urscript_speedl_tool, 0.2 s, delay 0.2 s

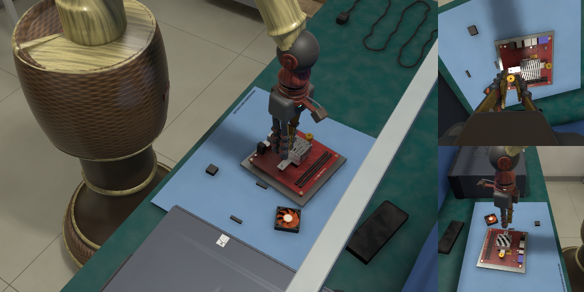R 152 864 745, 1 100 -1, 75 0 66, 18. Camera 997, 0 76 65, 100 0 0

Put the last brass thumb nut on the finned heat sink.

speedl(in_tool([-0.001, 0.000, 0.063, 0.01, 0.02, 0.00]), a=5)
rq_move(255)
